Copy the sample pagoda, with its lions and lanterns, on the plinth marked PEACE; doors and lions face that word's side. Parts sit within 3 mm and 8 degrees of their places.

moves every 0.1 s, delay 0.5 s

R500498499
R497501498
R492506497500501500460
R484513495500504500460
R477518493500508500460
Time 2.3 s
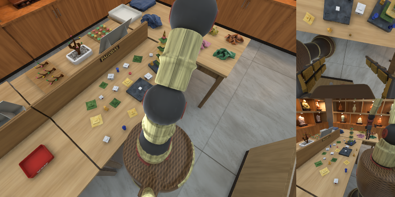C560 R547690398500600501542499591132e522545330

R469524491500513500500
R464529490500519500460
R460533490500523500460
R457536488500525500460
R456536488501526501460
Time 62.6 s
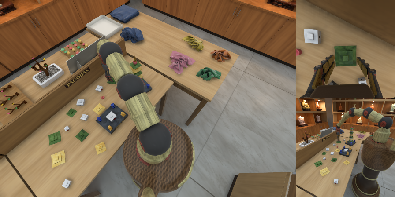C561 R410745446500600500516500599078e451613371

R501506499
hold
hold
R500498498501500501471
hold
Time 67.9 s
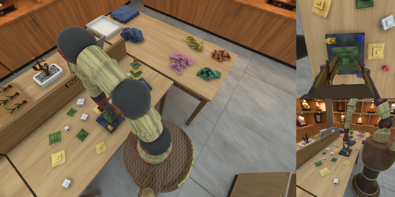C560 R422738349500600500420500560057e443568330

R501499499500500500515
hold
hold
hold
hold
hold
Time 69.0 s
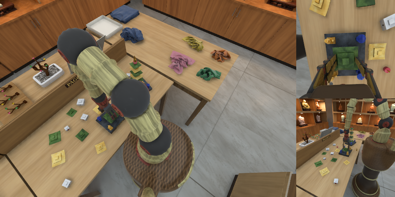C560 R422739349500600500420500560072e443569331

hold
R501499500
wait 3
R500491500
R496483502
R486479507500499501500
R476480512500496500503
R462484519500492500500
R451489524500487500500
R445494527499484500500
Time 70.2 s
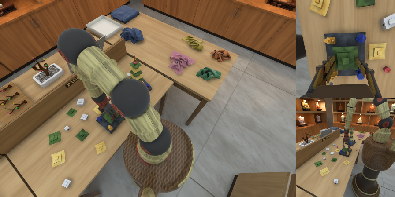C560 R422738349500600500420500560073e444567330

R444497528500483500500
R444500528500482501500
R444502528500482501500
R444505528500482501500
R445508527500483501500
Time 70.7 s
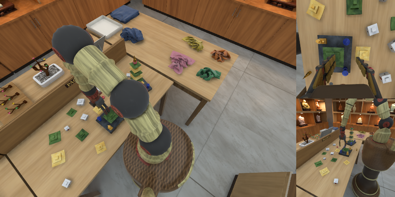C560 R403730358500600500412500548075e439568329

R448511525501484502500
R453512523501486502500
R462513519501489502500
R470513516501493501500
R480513510
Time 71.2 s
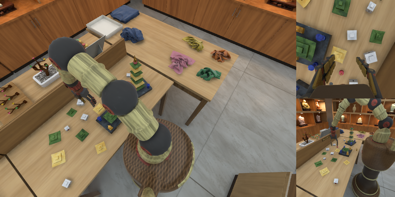C560 R374732373501600499402501518076e427584334

R489513506
R496511502500500502500
R499507500
R501503500
hold
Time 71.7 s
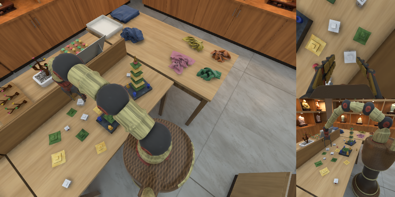C561 R353739383501600500400501498076e418603337

hold
hold
R501505499
R501512498
R501517498
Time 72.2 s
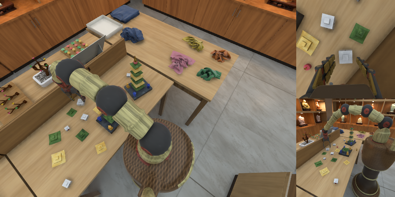C561 R350744384500600500400500497076e418607338

R500517499501500500485
R501514499
R501508499
R502503499
hold
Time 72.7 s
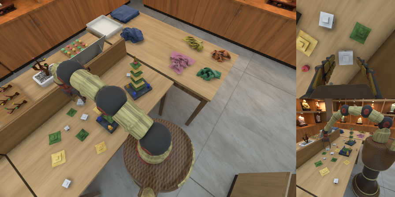C561 R350749384500600500400500498076e417610339

hold
R501498499500500500484
hold
hold
hold
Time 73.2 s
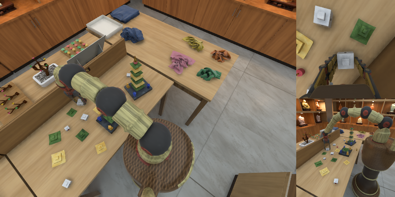C561 R351754384500600500400500498061e416614339

hold
hold
R502491499
R504482498
R509473496500506500500
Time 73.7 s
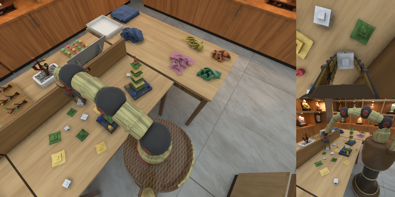C561 R350753384500600500400500498054e416614339

R517469492500513500500
R521471489500522500500
R523475488500529500500
R521481489499534499500
R520484490499536499500
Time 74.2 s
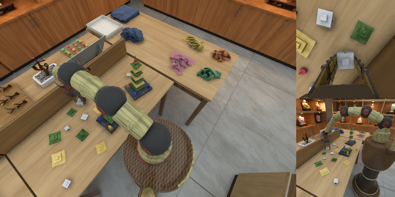C561 R353748383500600500400500501054e418608338

R519486491500536499500
R519486491500536499500
R520486490500536500500
R520485490500536500500
R521487489500535499500
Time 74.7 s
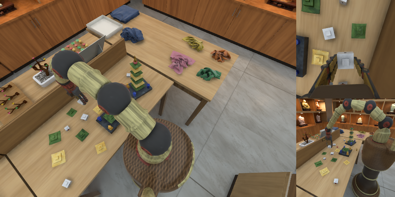C560 R363737378499600500414499551054e423592335

R519487490500535499500
R520488490500536499500
R520489490500536500500
R521490489500536500500
R522490489499536500500
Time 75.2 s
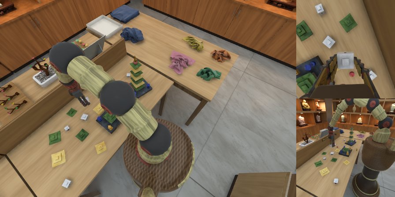C560 R373731373499600501463499593054e429581333

R522490489499536500500
R522491489500535499500
R521493490500535499500
R522494489500536499500
R522495489500536499500
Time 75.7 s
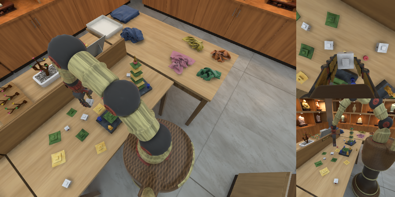C560 R383726368499600501527500596054e434573330

R522494489500536500500
R523496488500535500500
R523497488500535500500
R522498489500536499500
R522499489500536499500
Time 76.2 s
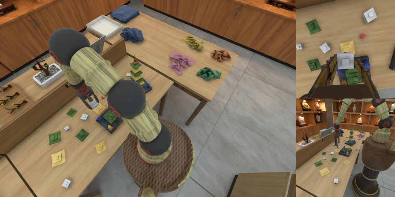C560 R394724363500600500580500560054e440566328

R522500488500536499500
R523500488500535500500
R525501488500532500500
R526502487500529500500
R524504487500522499500
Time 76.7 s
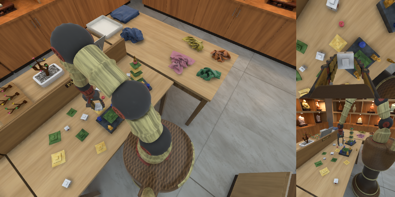C560 R405723358500600500600500499054e445562326

R523508488500515499500
R517511492500508500500
R510512495500504500500
R505510497
R502507499
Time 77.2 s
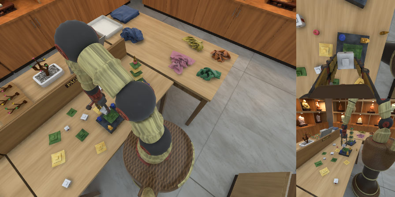C560 R417725351500600500585500447054e449560325

hold
R501499499
R501498499
hold
hold
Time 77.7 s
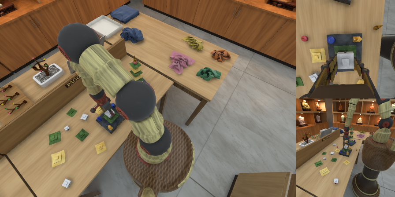C560 R422732349500600500580500440054e448564327

hold
hold
hold
R500500499
R500503499
R500505499
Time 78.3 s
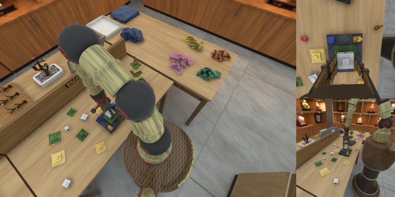C560 R422732349500600500580500440054e448564327

R500504499
R501503499
R501502499
R501500499500500501500
hold
R501499500
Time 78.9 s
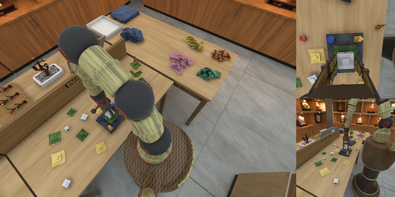C560 R422735349500600500580499440054e446566328

hold
R501498499
hold
hold
hold
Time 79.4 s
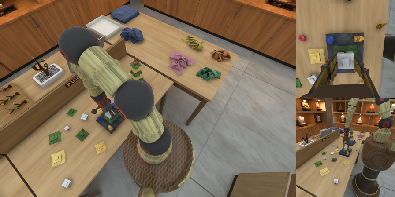C560 R422735349500600500580500440054e446566329

R500499500500500500515
hold
hold
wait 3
R502498499
hold
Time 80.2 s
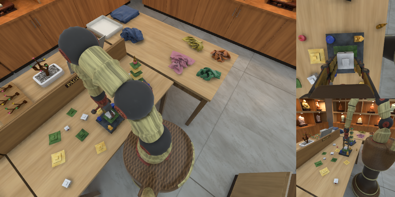C560 R422735349500600500580500440056e446566329

hold
hold
R500492499
R499484498
R493476493
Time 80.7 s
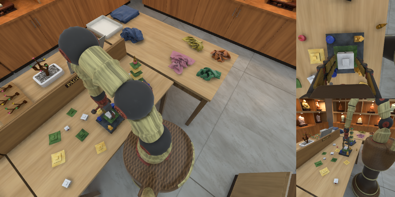C560 R422735349500600500580500440069e446566328

R485475485500501500504
R474480476500503500500
R465487468500505499500
R458495463500507500500
R455500460500508500500
R455505459500509500500
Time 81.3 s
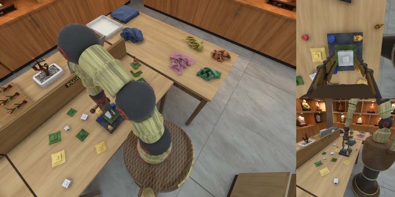C560 R420729347500600500580500440069e448560323

R455507459499510501500
R455508459499510501500
R455508459499510501500
R455509459499510501500
R454509460499510501500
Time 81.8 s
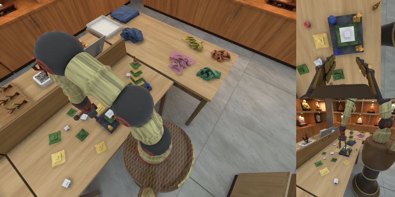C560 R400725329501600501573500431073e437561309

R454508460500509501500
R455508460500509501500
R455508460499510502500
R455509460499510502500
R457509462499508501500
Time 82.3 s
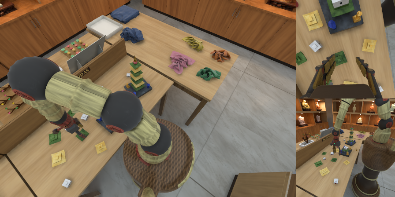C560 R376730308501600501559500419073e423570295

R461509465499507501500
R467510471
R475511478500502501500
R484512486500501501500
R492512492
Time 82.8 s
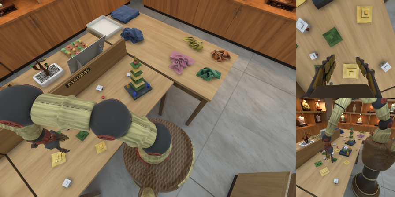C560 R352735286501600501545500410073e412582282

R497510497
R499506499
R501502500
hold
hold
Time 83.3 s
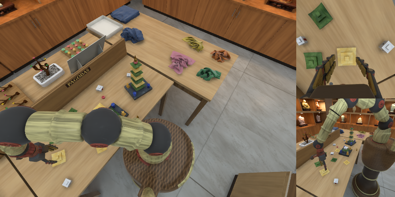C560 R339742274501600501539500408073e406593276

hold
R501499501
R501501501
R502506500
R502510499
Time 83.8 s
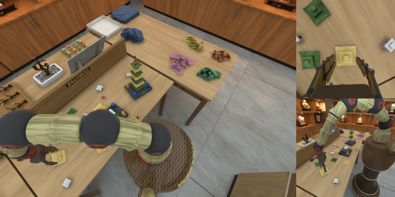C560 R338745273500600501539500408073e406594276

R502512499
R501510500500500501486
R501507500
R501504501
hold
hold
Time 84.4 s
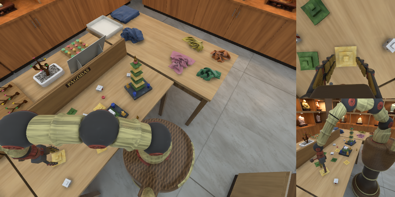C560 R338748273500600500539500408073e404598275

R502498500
R502498500500500500483
hold
hold
hold
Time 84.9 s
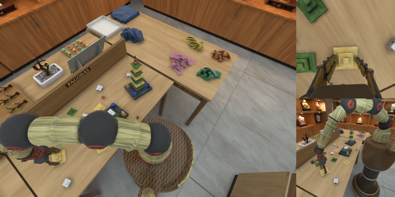C560 R338752273499600500539501408063e404600275

hold
hold
hold
hold
hold
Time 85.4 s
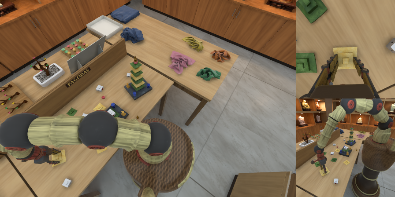C560 R338752273500600501539501408052e404600275

R502491501
R504483503
R511475509500499500500
R521472517
R532474527499497500500
R539477535499495500500
R545481539500492499500
R546482540500491499500
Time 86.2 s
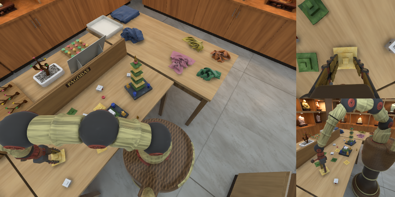C560 R340747275500600501540501408052e406594276

R546484540500491499500
R546484540501491499500
R546484540501490499500
R547484540500490499500
R547484541500491499500
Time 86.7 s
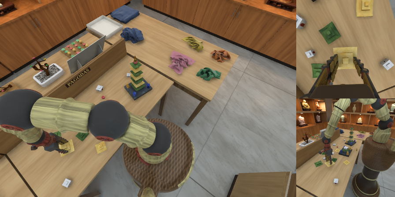C560 R359736292499600500549500413052e416578287

R547484541500491499500
R546484540501491499500
R546484540501490499500
R546484540500490499500
R545484540500491499500
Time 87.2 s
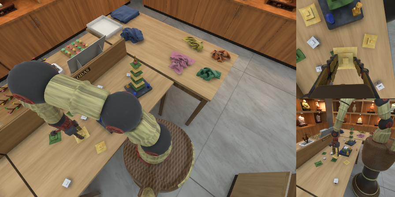C560 R382729313499600499563500423052e429566300

R544486539501492499500
R541488536501494500500
R534493530500496500500
R527498524500498499500
R518505516
